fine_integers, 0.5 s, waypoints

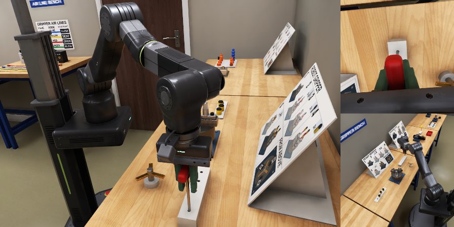R 447 -595 106, 1 1 -100, -97 26 -1, 17. Base. Camera 459 -1055 495, -7 91 -41, 100 4 -8
44695,-59522,10598,-19058,24792,16,1730,0,0,0

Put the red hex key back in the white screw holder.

44749,-59548,9285,-19063,24793,-3,0,1,-8,1
